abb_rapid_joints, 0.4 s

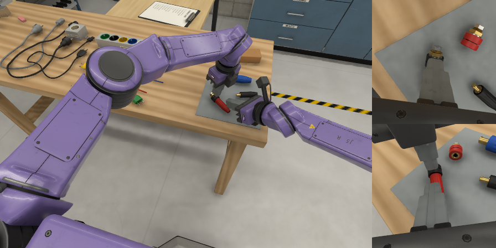R joints 82 39 80 99 50 21 25, 603 3 55, 53 68 -50, 78 -62 -2, 0. L joints 99 1 62 47 80 93 67, 648 59 51, 10 12 -99, 79 -61 0, 0. Torso joints 672. Camera 120 20 575, 56 16 -81, 28 -96 0
T_ROB_R: MoveAbsJ [81.7,39.3,80.1,98.6,50.2,20.9,25.1], vmax, fine, tool0;
T_ROB_R: g_MoveTo 0.0;
T_ROB_L: MoveAbsJ [99.4,1.1,62.0,46.5,79.8,92.7,66.6], vmax, fine, tool0;
T_ROB_L: g_MoveTo 0.0;
Set_torso [672.3];

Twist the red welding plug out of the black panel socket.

T_ROB_R: MoveAbsJ [81.6,37.8,79.7,96.7,51.1,20.1,24.7], vmax, fine, tool0;
T_ROB_L: MoveAbsJ [99.1,1.0,62.0,46.3,79.8,92.5,66.6], vmax, fine, tool0;
